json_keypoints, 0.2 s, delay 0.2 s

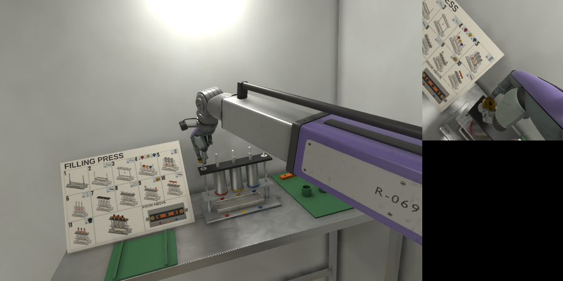R 749 307 1080, -1 0 -100, 97 26 -1, 6, tips 16 27 121, 17 64 122, 7 32 70, -8 29 65, -17 31 57. Base. Camera 8 356 1366, 95 -12 -29, -16 -98 -14
{"arm": {"points": [749.5, 307.3, 1199.9, 736.4, 303.5, 1080.0, 761.5, 310.3, 1079.9], "thumb": [16.2, 27.1, 121.3], "index": [16.9, 64.4, 122.3], "middle": [7.2, 31.9, 70.2], "ring": [-8.2, 28.5, 65.0], "little": [-16.8, 30.5, 56.5]}, "base": [0.0, 0.0, 0.000]}

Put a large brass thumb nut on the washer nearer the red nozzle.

{"arm": {"points": [750.2, 310.7, 1186.3, 740.3, 304.3, 1066.5, 759.6, 309.6, 1066.3], "thumb": [17.3, 43.6, 115.7], "index": [18.7, 47.2, 117.4], "middle": [6.9, 31.7, 70.7], "ring": [-8.4, 28.7, 63.8], "little": [-16.0, 30.6, 57.8]}, "base": [0.0, -0.1, 0.000]}
